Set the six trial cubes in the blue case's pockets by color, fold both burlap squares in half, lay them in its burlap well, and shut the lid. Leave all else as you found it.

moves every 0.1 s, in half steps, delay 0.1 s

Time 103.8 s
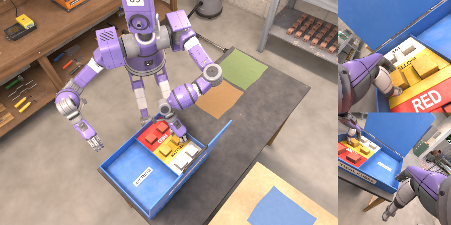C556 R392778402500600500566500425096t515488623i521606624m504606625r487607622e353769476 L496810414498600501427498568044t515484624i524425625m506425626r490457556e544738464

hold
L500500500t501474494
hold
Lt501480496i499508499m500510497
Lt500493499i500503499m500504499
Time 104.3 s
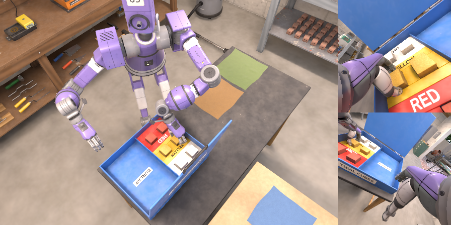C556 R392778402500600500566500425096t515488623i521606624m504606625r487607622e353769476 L495811415501600501427500568045t515484624i524424625m507424626r490457556e540738462

Lt500501500i500499500m500499500
Lt500502500i500499500
Lt500502500i500498500m500499500
Lt500502500i500498500m500498500
Lt500505500i500495500m500494500r500501502
Lt500507500i500492500m500491500r500501505
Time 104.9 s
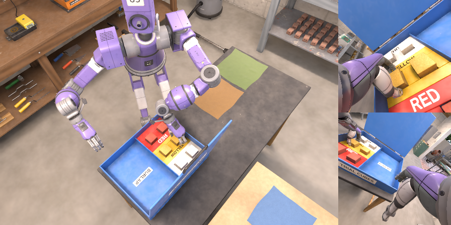C556 R392778402500600500566500425096t515488623i521606624m504606625r487607622e353769476 L495811415501600501427500568051t515488624i524422625m507422626r490457556e541738462

Lt500505500r500503506
Lt500502500r500502506
Lr500501505
hold
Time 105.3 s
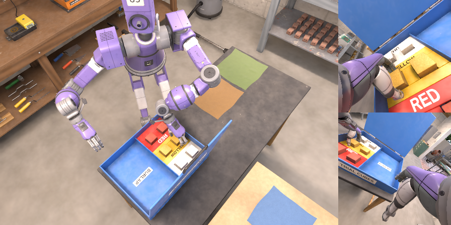C556 R392778402500600500566500425096t515488623i521606624m504606625r487607622e353769476 L495811415501600501427500568064t515493624i524414625m507414626r490460563e541738462

Lr500500502
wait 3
Ri501500500r500492501
Ri502500500m501500500r500462496
Ri502500500m502500500r502437471
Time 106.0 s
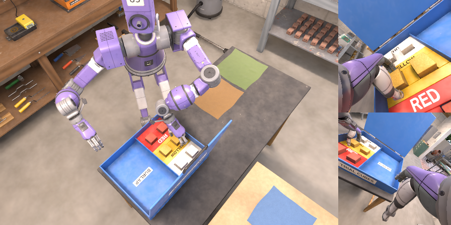C556 R392778402500600500566500425096t515488623i522606624m504606625r487601622e353769476 L495811415501600501427500568064t515493624i524414625m507413626r490460566e541738462

Rr502447450
Rr503473454
Rr501495473
Rr500500491
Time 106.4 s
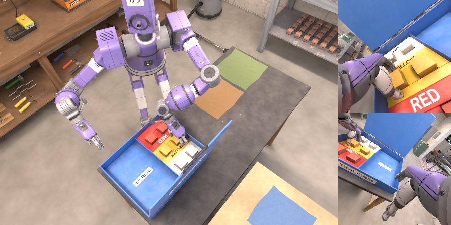C556 R392778402500600500566500425096t515488623i523606624m506606625r490540573e353769476 L495811415501600501427500568064t515493624i524414625m507413626r490460566e541738462

Rr500501495
L500488500
L500466500
L500438500
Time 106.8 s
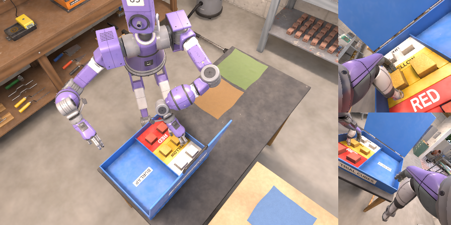C556 R392778402500600500566500425096t515488623i523606624m506606625r490541566e353769476 L495810415501600501427500568064t515493624i524414625m507413626r490460566e541738462

L500416500e510450499
L519418511500502500500t500495500i500505500m500505499
L550442528500504500500
L575468541502506500500t500495500i500505500m500505500
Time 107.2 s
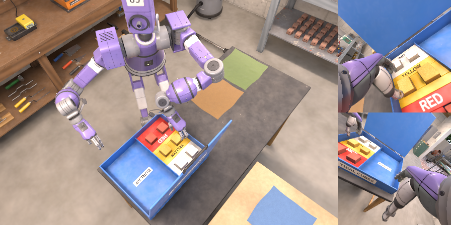C556 R392778402500600500566500425096t515488623i523606624m506606625r490541566e353769476 L498794416501600501427500569060t515491624i524417625m507416625r490460566e544729463

L584480547500508500500t500496500i500504500m500504500e581478565
L577486542500508500500i500502500m500501500e573480565
L558488533t501487499i499507500m500506499r500500498
L537494522502502500500t500500499i500501500m500501500r500500501
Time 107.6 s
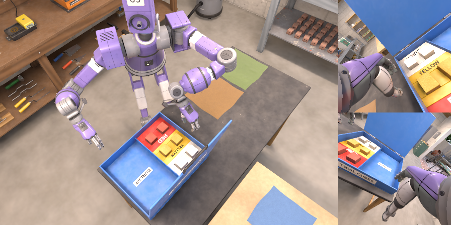C556 R392778402500600500566500425096t515488623i523606624m506606625r490541566e353769476 L514790425501600501431500572050t515486624i524421625m507420625r490460566e560725475

L517496509t500492499i500505499m500506499r500500499
Lt499505501i500497500m500499501r500500501
hold
hold
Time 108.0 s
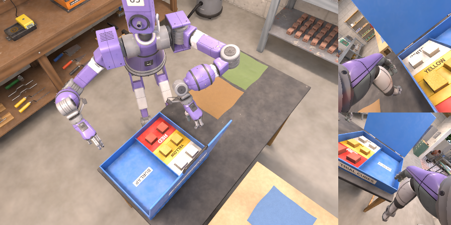C556 R392778402500600500566500425096t515488623i523606624m506606625r490541566e353769476 L517789427500600501431499573043t515482624i524424625m507424625r490460565e565724480

Li500499500m500499500 B497498505
B487494518
B473487537
B461481552
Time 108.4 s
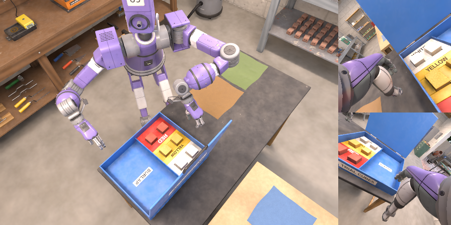C556 R395779401500600501569501427096t515488623i523606624m506606625r490541566e352769476 L519790431500600502429499570048t515485625i523422625m507422625r490460566e564724483

B455478561
B454477562
B460480555
B471486540
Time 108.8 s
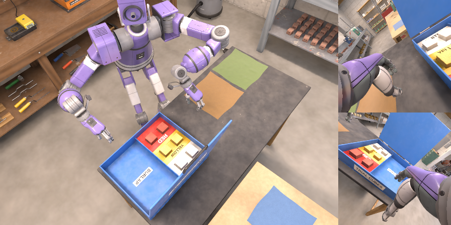C556 R402778409500600500580500440096t515488623i523606624m506606625r490541566e349769474 L520789458500600501418500557048t515485625i523422625m507422625r490460566e557724516

B485493522
hold
hold
hold
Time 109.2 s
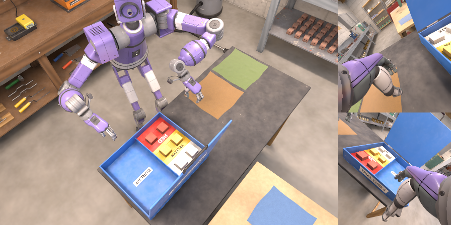C556 R405778410500600500583500445096t515488623i523606624m506606625r490541566e348769472 L520789467500600501415500553048t515485625i523422625m507422625r490460566e552724531

hold
hold
hold
hold
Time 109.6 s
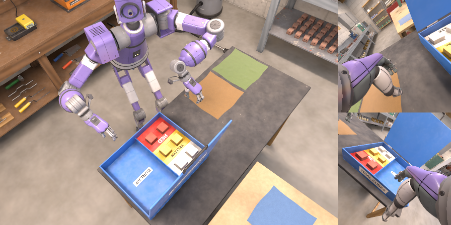C556 R405778410500600500583500445096t515488623i523606624m506606625r490541566e349769472 L520789467500600501415500553048t515485625i523422625m507422625r490460566e552724530

R525502512t500504501i501493501m500496500 L519502519500502500500
R550506528500502500500t500509501i501487501m500491500 L540502540500504500500
R579508542500504500500t500511501i500486501m500488500 L564502560500508500500
R592508550500504500500t500513500i500488500m500488500 L575504570500510500500e531496616
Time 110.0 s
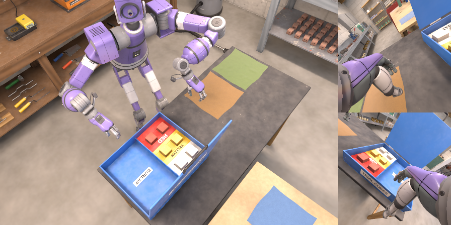C556 R412779414500600500583500444088t515494624i524595626m506600625r490541566e349769472 L526790472500600501416500554048t515485625i523422625m507422625r490460566e555725536

R599510553500504500500t500512500i500489500m500488500 L580504577500510500500e525498633
R599510553500504500500t500513500i500489500m500488500e549522473 L579504579498508500500e514502638
R599510553500504498500t500507500i500496500m500488500e561526471 L581504579498508500500
R601510553500504498500t500505500i500496500m500495500e571530472 L581506579500510500500
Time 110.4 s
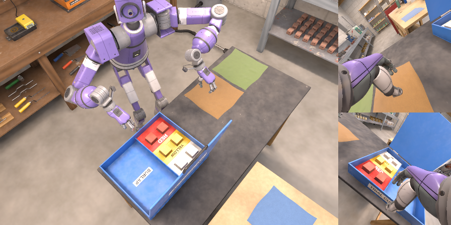C556 R432781424499600500581501441058t515509624i524581626m506585625r490541566e356772467 L542790487501600501420500560048t515485625i523422625m507422625r490460566e560724562

R601510553500504498500t500504500m500496500e581530474 L582504577500510500500
R599510553500504500500e588528477 L580504577500508500500
R599510553500504500500i500498500m500497500e596528482 L580504577500508500500
R599510553500504500500t500509499i499494499m500494499r500500498 L582506577500508500500
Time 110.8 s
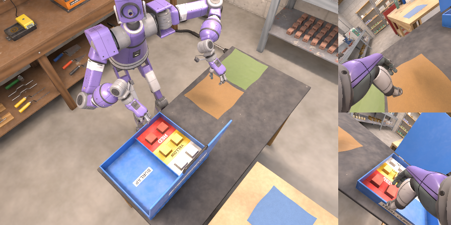C556 R453783435499600500579501439050t515514624i524579626m506579625r490541566e373778462 L559791503500600500424500565048t515485625i523422625m507422625r490460566e556727589

R601512553500504500500t500502500i500498500m500499500r500499500 L576512572500508500500
R598510551t500499500i500501500m501501500r500500501 L564522562500508500500
R600510551500504498500 L540544540500506500500
R599510553500504498500t500498500 L518564517
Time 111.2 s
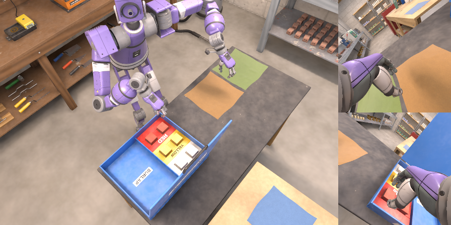C556 R474785446499600500578501437046t515516624i524577625m506577625r490540566e394783460 L574795517500600500428500570048t515485625i523422625m507422625r490460566e548729606

R601512553500504500500i500501500m500501500 L504568503
R600512551500504500500 L500556500
R599510553e583480502 L498532500
R599508555500504498500e575458485 L498512500
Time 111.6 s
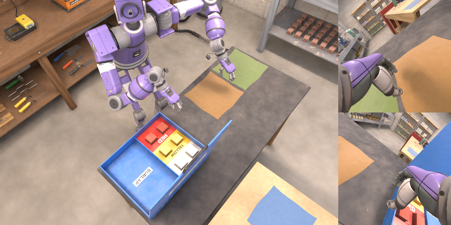C556 R496788457499600501575501434048t515515624i524578625m507578625r490541566e415784463 L575807518500600500429500570048t515485625i523422625m507422625r490460566e549730605

R596510551e574446481
R598510551500504498500e578446489
R600512551500504498500e583458512
R599512553500504498500e585460527
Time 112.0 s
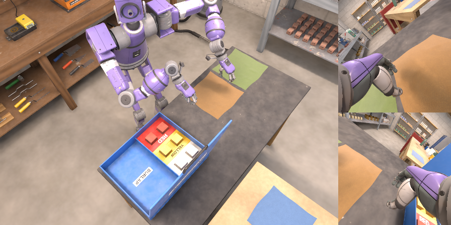C556 R516790468500600500573500432048t515515624i524578625m507579625r490541566e431774460 L575808518500600500429500570048t515485625i523422625m507422625r490460566e549730604

R592516550e575452523
R581526542500502500500e564446516
R551546526e536460503
R521566511502502498500e507482493
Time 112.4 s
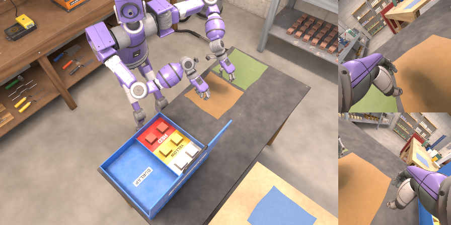C556 R535794477499600499572500431048t515515624i524578625m507579625r490541566e448764465 L575808518500600500429500570048t515485625i523422625m507422625r490460566e549730604

R502570500e494494489
R500558498e493496491
R500532498e497498495
R500512500e498500498
